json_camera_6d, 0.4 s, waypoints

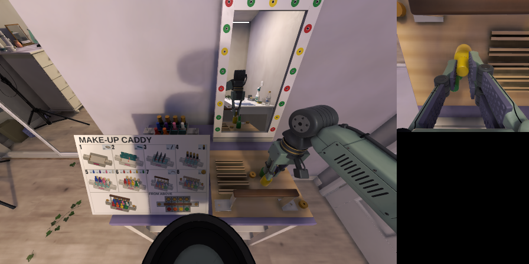R 269 150 486, 0 72 70, -100 0 0, 16. Base. Camera 555, 0 -72 -69
{"arm": {"position": [0.269, 0.150, 0.486], "rotation": [0.001, 0.698, -0.716, -1.000, 0.000, -0.001], "gripper": 0.016}, "base": [0.000, 0.000, 0.000]}

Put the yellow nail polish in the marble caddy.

{"arm": {"position": [0.147, 0.061, 0.546], "rotation": [0.001, 0.698, -0.717, -1.000, 0.001, 0.000], "gripper": 0.010}, "base": [0.000, 0.000, 0.000]}
